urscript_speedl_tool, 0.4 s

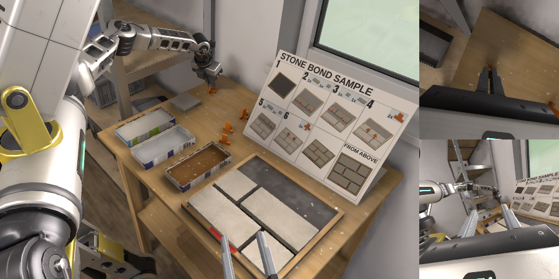R 58 502 302, -15 -16 98, 99 0 15, 52. L 7 689 1117, 20 94 28, 81 0 -59, 6. Base. Camera 726, 0 66 75, 100 0 0

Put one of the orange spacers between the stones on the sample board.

speedl(in_tool([0.000, 0.000, 0.000, 0.00, 0.00, 0.00]), a=5) # right
rq_move(134) # right
speedl(in_tool([0.014, 0.002, -0.048, -0.01, 0.00, 0.01]), a=5) # left
rq_move(255) # left
set_base([0.000, 0.000, 0.000])
